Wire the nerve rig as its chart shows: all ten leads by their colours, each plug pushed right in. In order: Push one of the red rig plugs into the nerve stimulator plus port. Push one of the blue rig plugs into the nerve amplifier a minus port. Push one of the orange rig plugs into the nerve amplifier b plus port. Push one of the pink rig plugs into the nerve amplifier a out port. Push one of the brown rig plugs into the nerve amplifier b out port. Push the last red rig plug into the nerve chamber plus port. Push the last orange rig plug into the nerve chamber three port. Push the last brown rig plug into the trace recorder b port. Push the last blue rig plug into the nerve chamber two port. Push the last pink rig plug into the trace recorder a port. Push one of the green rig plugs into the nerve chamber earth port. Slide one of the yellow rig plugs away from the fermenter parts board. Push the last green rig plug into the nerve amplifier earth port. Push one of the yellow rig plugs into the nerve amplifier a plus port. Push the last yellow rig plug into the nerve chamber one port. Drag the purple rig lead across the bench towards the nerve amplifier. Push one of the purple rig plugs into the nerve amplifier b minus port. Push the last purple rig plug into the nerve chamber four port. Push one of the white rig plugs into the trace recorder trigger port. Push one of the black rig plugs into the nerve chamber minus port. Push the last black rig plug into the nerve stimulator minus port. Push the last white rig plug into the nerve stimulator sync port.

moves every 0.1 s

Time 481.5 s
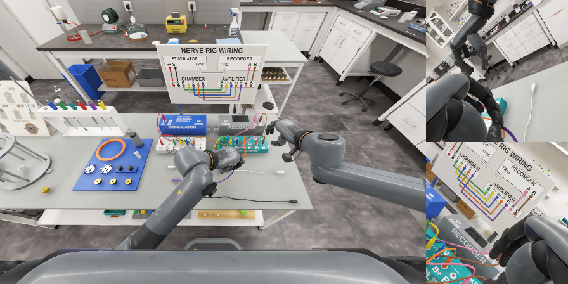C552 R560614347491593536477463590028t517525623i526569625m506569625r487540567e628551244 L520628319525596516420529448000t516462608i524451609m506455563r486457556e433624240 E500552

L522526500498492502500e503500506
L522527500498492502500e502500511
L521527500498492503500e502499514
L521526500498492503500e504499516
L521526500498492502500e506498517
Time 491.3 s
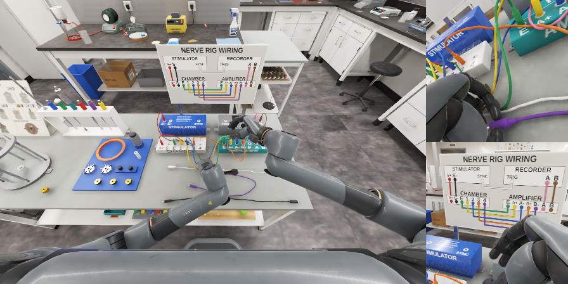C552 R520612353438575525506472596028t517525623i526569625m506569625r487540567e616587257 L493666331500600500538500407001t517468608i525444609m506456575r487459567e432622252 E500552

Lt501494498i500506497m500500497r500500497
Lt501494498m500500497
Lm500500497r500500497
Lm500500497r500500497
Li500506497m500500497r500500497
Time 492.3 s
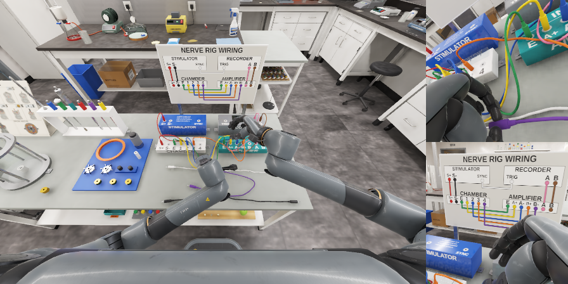C552 R520612353438574525506472596028t517525623i526569625m506569625r487540567e616587257 L492655331505600498537497407000t516466607i525445609m506456565r487458558e431622252 E500552

L482467498494502488500m500499498r500499499
L478477498492503486500e482498489
L477483499492503485500e481497488
R498500499 L478486498493503484500
R490501495 L478488498493503484500
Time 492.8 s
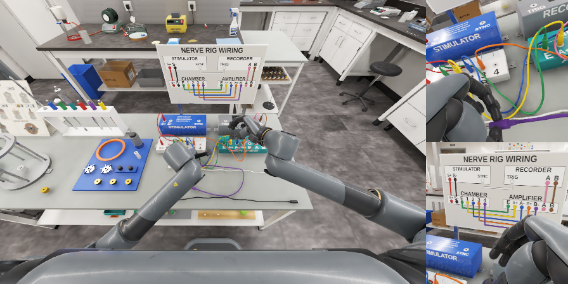C552 R520612353438575525506472596028t517525623i526569625m506569625r487540567e616587257 L482644329531594485528476407000t516465607i525445609m506455563r486458557e423621245 E500552

R480503488 L478488498492503485500
R467505481 L477488498492503485500
R458507477 L477489498493503485500
R453508475e472531505 L477490498492503484500
R452507474e469528506 L478489498492503484500
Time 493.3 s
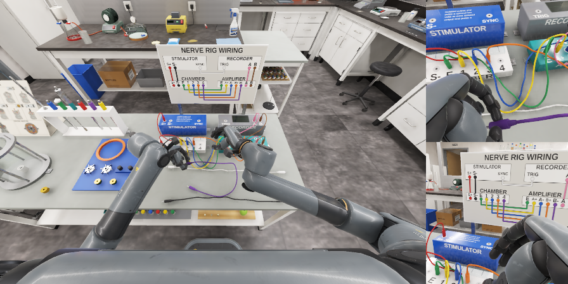C552 R502616343438575525506472596028t517525623i526569625m506569625r487540567e605600258 L471638328553580471514458410000t516465607i525445609m506455563r486458557e418620239 E500552

R453507474e467527504 L479490497492503485500
R454508474e465526502 L479490497493503485500
R454508474e464524502 L483492498494502488500
R455507475e464521502 L488494499496502491500
R463506480e470515501 L494497500498501495500
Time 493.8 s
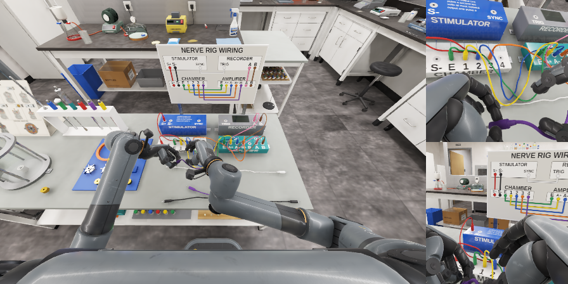C552 R475620328439575525506472596028t517525623i526569625m506569625r487540567e586614260 L462633326569560460498446416000t516465607i525445609m506455563r486458557e417619239 E500552

R474504485e478510500 L499498500
R487502492e488505499
R496501497e497501500
hold
hold
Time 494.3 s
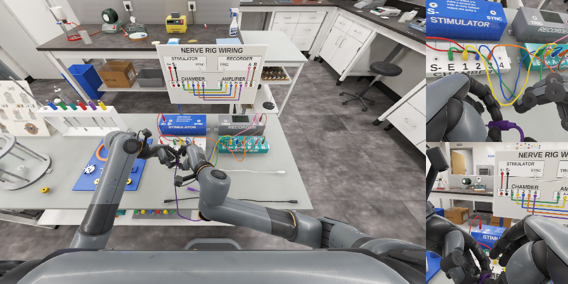C552 R470621325439575525506472596027t517525623i526569625m506569625r487540567e580616260 L462633326569560460498446416000t515465607i525445609m506455563r486458557e417619239 E500552

Rt500500501
hold
hold
Rt500499500
L500500500
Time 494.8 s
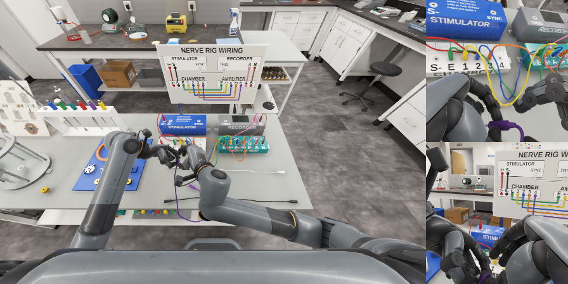C552 R470621325439575525506472596026t517526624i526569625m506569625r487540567e580616260 L462633326569560460498446416000t515465607i525445609m506455563r486458557e417619239 E500552

Rt500498500
hold
Rt501498500
hold
hold
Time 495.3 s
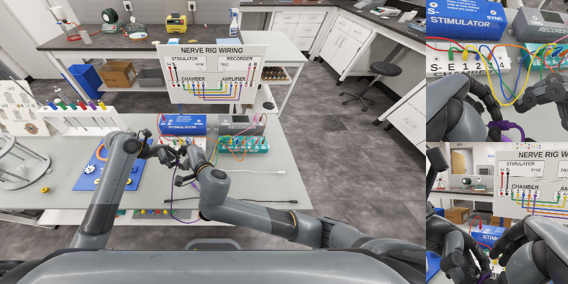C552 R470621325439575525506472596028t517524624i526569625m506569625r487540567e580616260 L462633326569560460498446416000t515465607i525445609m506455563r486458557e417619239 E500552

hold
hold
hold
hold
Rt500501500
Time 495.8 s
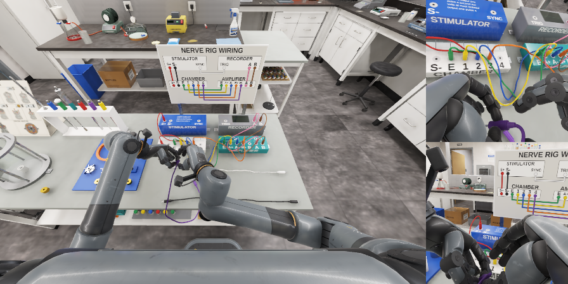C552 R470621325439575525506472596028t517524624i526569625m506569625r487540567e580616260 L462633326569560460498446416000t515465607i525445609m506455563r486458557e417619239 E500552

hold
R498502500501501498500
R492507499503504492500
R488511498505505490500
R488512499503503493500
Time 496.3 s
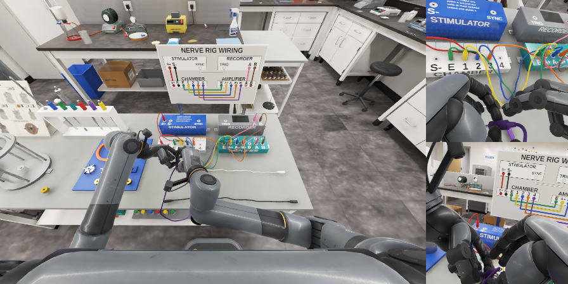C552 R467625325448579532507467594027t517525624i526569625m506569625r487540567e575618261 L462633326569560460498446416000t515465607i525445609m506455563r486458557e417619239 E500552

R492511501
hold
R500501500
hold
hold
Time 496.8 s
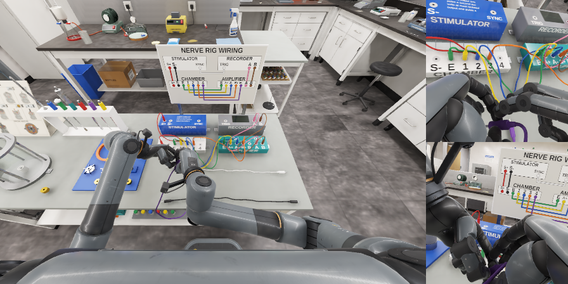C552 R465627325449580532507467594027t517525624i526569625m506569625r487540567e572618261 L462633326569560460498446416000t515465607i525445609m506455563r486458557e417619239 E500552

hold
hold
Rt500505500i499494500m500494500
Lt505491496i499511493
Rt500505500i499494500m500494500
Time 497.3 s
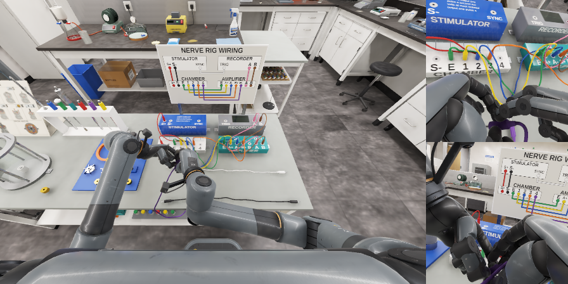C552 R465627325449580532507467594018t517529624i525564625m506563625r487540567e572618261 L462633326569560460498446416000t516465607i525445609m506455563r486458557e417619239 E500552

Rt500505500i499494500m500494500
Rt500505500i499494500m500494500
Rt500505500i499494500m500499500
Rt500506500i499494500m500500499
Rt500507499i500498499
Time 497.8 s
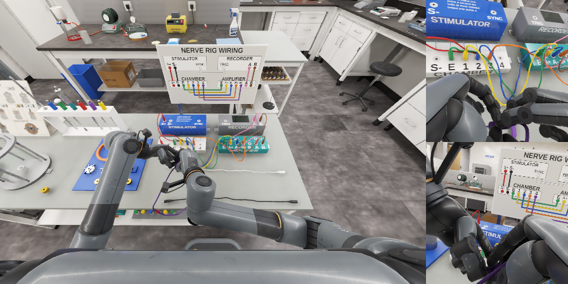C552 R465627325449580532507467594011t516532625i524557626m506561626r487540567e572618261 L462633326569560460498446416000t516465607i525445609m506455563r486458557e417619239 E500552

Rt501509499i500499499
Rt501509499
Rt501509499m500499499
Rt501510499
Rt501511498
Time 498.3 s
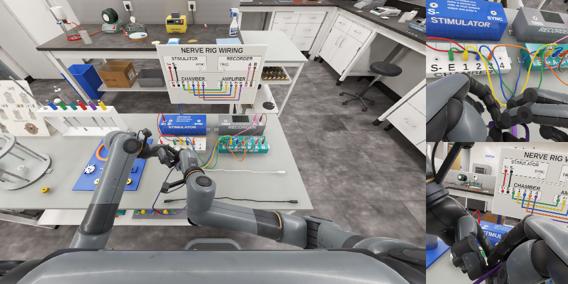C552 R465627325448580531507468594009t515535625i524558625m506563625r487540567e572618261 L462633326569560460498446416000t516465607i525445609m506455563r486458557e417619239 E500552

Rt502511498
Rt503514496i499494498m500494498r500500499
Rt504523491i499489496m500489495r500500497
Rt506532485i499484493m500485493
Rt506532485i499483494m500485493r500500497
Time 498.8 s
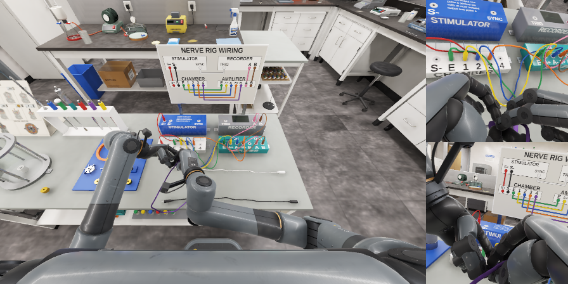C552 R465627325448580531507468594000t514542623i524555624m506562625r487540564e572618261 L462633326569560460498446416000t516465607i525445609m506455563r486458557e417619239 E500552

Ri499484494r500500497
Rr500500497
Rr500500497
hold
Ri499487494r500500497 Lt503492497i499510494
Lt501497499i499504498
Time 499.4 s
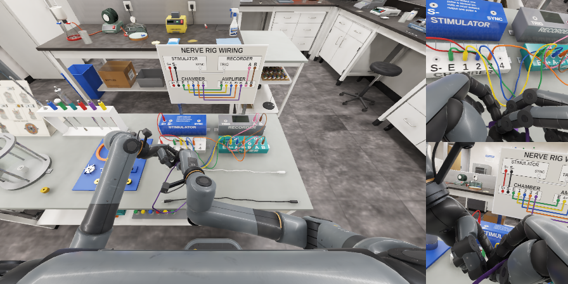C552 R465627325448580531507468594000t513543623i524553624m506562625r487540560e572618261 L462633326569560460498446416000t516465607i525445610m506455563r486458557e417619239 E500552

L500500499t500501500i500499500
Rm500484492r500501499
Lt500502500i500499500
Lt501503500i500499499
Rr500501499 Lt501505500i500496499m500500501
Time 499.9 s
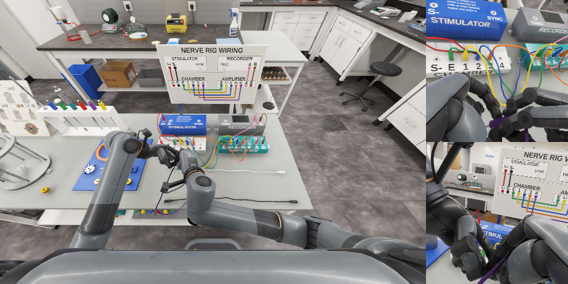C552 R465627325449580531507468594000t514544623i524548622m506563626r487541557e572618261 L462633326569560460498446416002t515467607i525441610m506455563r486458557e417619239 E500552

Lt502508502i501493499m500501505r500501505
Lt502508502i501493499m500502507r500502506
Rt507523490i500495498m500485494r500501499 Lt502506501i500496500m500501507r500502507
Rt506519492i500497499m500486495 Li500501500m500500506r500501505
Rm500486494 Li500502500
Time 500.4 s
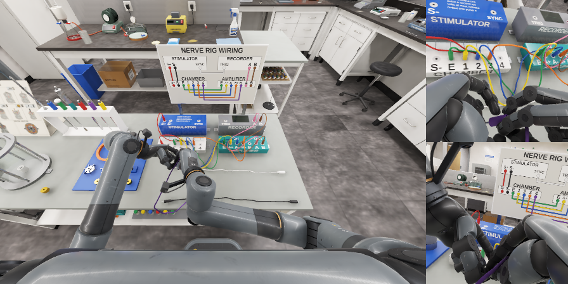C552 R465627325449580532507467594000t513545623i524548622m506564626r486543556e572618261 L462633326569560460498446416014t517476608i526434609m506457572r487460565e417619239 E500552

Ri500496498 L499499501t501500499m500500503r500500502
L494494504
L487488507t501499499
L483486510
L482486510t500498500
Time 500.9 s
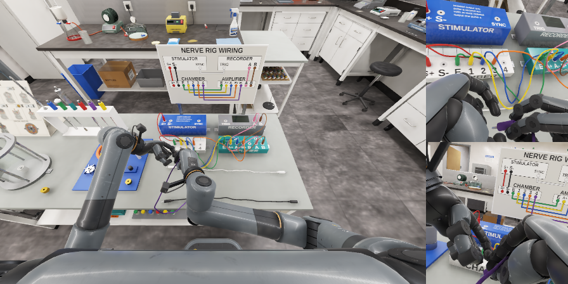C552 R465627325449580532507467594000t513545623i524548622m506564626r486543556e572618261 L458629328569560460498446416013t518476607i526436609m506457575r487460566e415618242 E500552

L488490507t499496500
hold
L499499500
hold
hold
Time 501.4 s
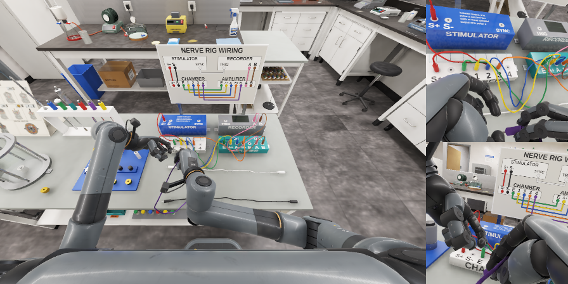C552 R465627325449580532507467594000t513545623i524548622m506564626r486543556e572618261 L454626331569560460498446416009t517472607i526436609m506457575r487460566e414618245 E500552

L500501501501501503500
R501500500 L499502502503501506500
R508500504500501499500 L499504503506501510500
R517500509499504497500 L499505504509502513500
R530499516497507494500e511496504 L498505504510502514500
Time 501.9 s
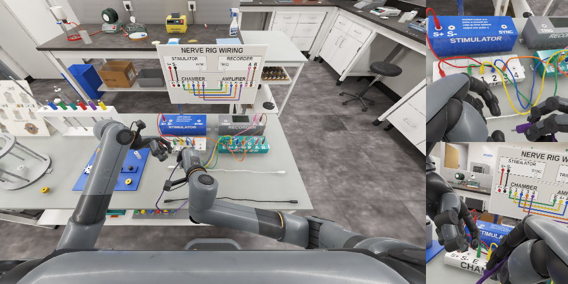C552 R469627327451581532509468594000t513545623i524548622m506564626r486543556e574618261 L453628332559572464503454411009t517472607i526436609m506457575r487460566e412616245 E500552

R540499522496509492500e514494506 L498506504510502514500
R544499525496510491500t506521491m500485494e514494505 L499506505510502515500
R545499525496510491500e512494505 L499506505510502515500
R545499525495511490500t507524489i500494497m500484493e511493506 L498506505510502514500
R545500525495511490500t507526487i499493497m500482492e509493507 L498507504510502514500
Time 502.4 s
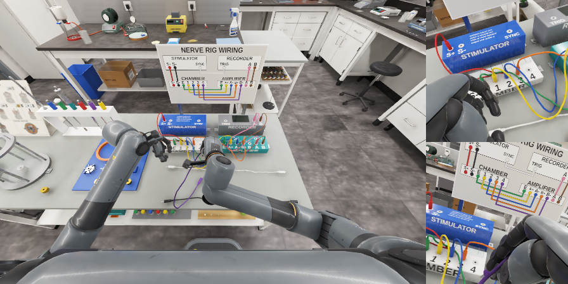C552 R493626340471590532521473594000t513545623i524548622m506564626r486543556e581614264 L451632335536591477510472404009t517472607i526436609m506457575r487460566e407614243 E500552

R544499525496511490500t508527486i499492496e509493507 L498507504510502515500
R545500525496510490500t507525488i499493497m500483492e509493508 L498507504510502515500
R545500525496510491500t507521490i500495498m500484493e508492509 L499507504510502514500
R545500526496511491500t507520491i500496498m500485493e507492510 L499508504509501514500
R544499525496511490500e506491511 L499507504508501512500
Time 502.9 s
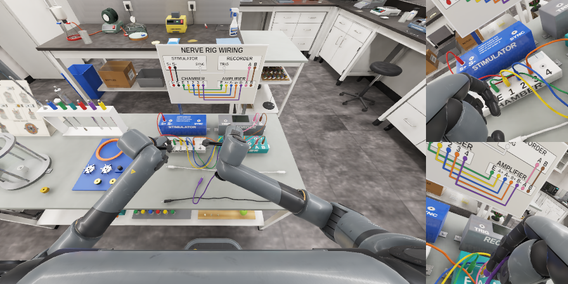C552 R518626353492596528535476590000t513545623i524548622m506564626r486543556e586610268 L449636338509599494511493401009t517472607i526436609m506457575r487460566e405613242 E500552

R545499525496511490500e506490511 L499505503506501509500
R545500526496510490500t506519492m500486494e505490512 L499503501503501505500
R544502526496510491500t506520491m500485494e504490512
R537514521496509492500t506519492e503494508
R528528516497507494500e501498502
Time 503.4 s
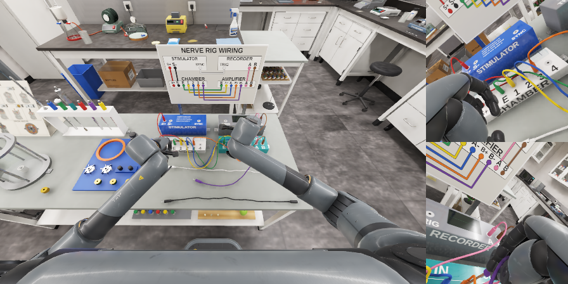C552 R540628365512597521547476585000t513545623i524548622m506564626r486543556e589606273 L449637339500600500510500401009t517472607i526436609m506457575r487460566e404612241 E500552

R515533508e499502497
R505529502500501499500t507520491e499504495
R500518499
Rt506519492
R500501500
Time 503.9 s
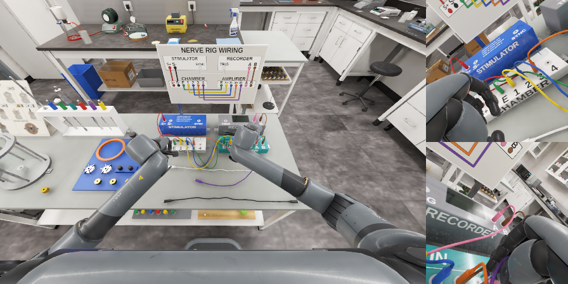C552 R546641368517597518550476583000t513545623i524548622m506564626r486543556e588607272 L449637339500600499510499401009t517472607i526436609m506457575r487460566e404612242 E500552

hold
hold
hold
R500501499500500499500
R500503499499500497500
R499505499499500496500
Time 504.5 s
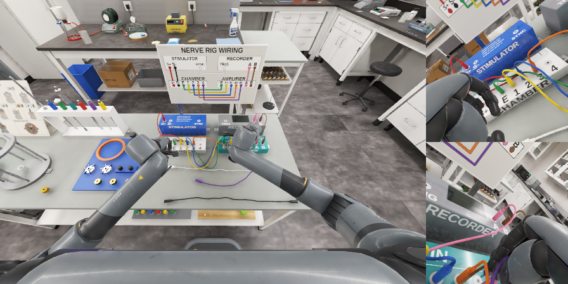C552 R546642368519597518549475584000t513545623i524548622m506564626r486543556e588607272 L449637339500600499510499401009t517472607i526436609m506457575r487460566e404612242 E500552

R500505500499500495500
R500505500499500496500
R500506500
R501506500
R502506500
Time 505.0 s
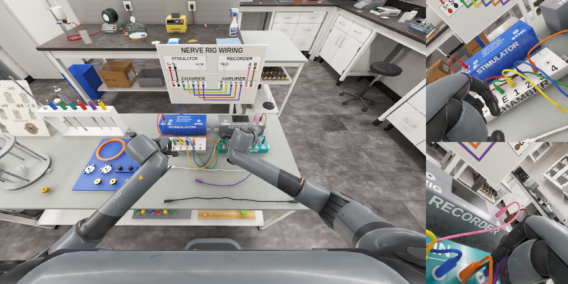C552 R546644368523596517548474584000t513545623i524548622m506564626r486543556e586607273 L449637339500600499510499401009t517472607i526436609m506457575r487460566e404612242 E500552

R502506500
R501506499t506520492
R500506499t507523490i500495498m500484493
Rt507525488i499493497m500482492
R501505500t508526486i499492496
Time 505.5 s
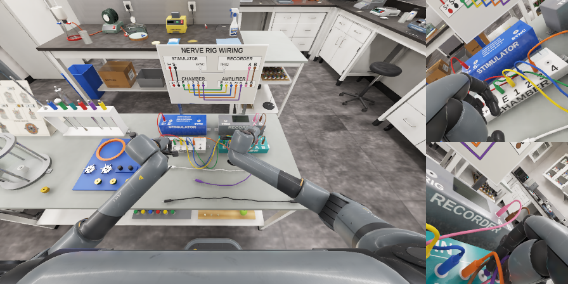C552 R546646368523596517548473584000t513546622i524549622m506564626r486543556e586607273 L449637339500600499510499401009t517472607i526436609m506457575r487460566e404612242 E500552

hold
hold
Rt508525487
hold
hold
R501504499
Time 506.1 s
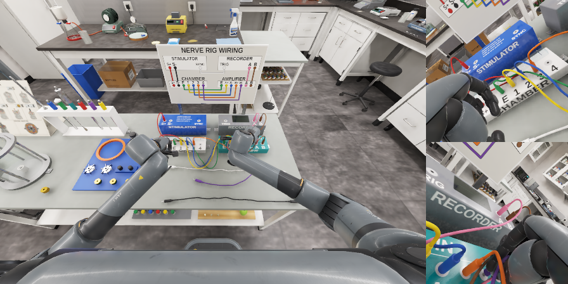C552 R547646368523596517548474584000t513547622i524548622m506564626r486543556e586607273 L449637339500600499510499401009t517472607i526436609m506457575r487460566e404612242 E500552

R501506499
R501509498
R501511498
R501512498
R501511499t508521489
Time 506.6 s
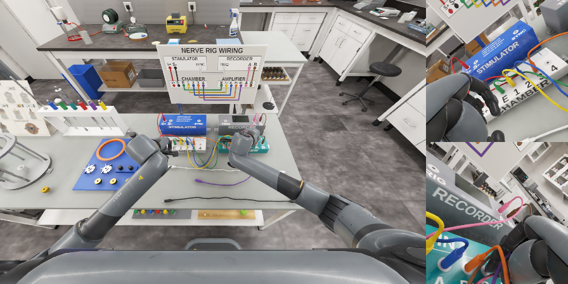C552 R547648368524596518548473583000t512550620i524547621m506561625r486543556e586608273 L449637340500600500510500401009t517472607i526436609m506457575r487460566e404612242 E500552

R501514499m500485493
R501515499
R501515500498500500500
R501511502
hold
